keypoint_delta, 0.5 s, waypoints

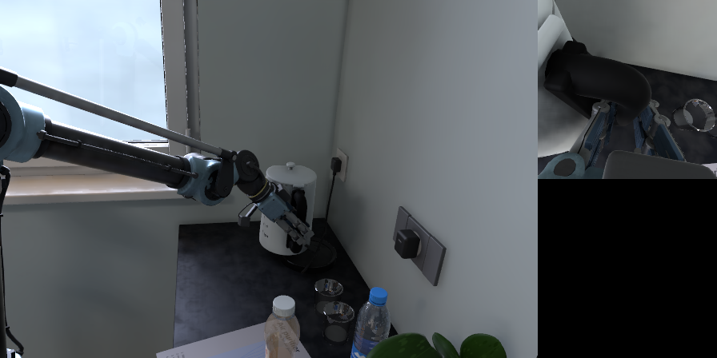R 106 529 915, 65 74 19, 19 9 -98, 28. Camera 671, 2 39 92, 100 -4 0

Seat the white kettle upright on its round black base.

R543498474505500478495497532
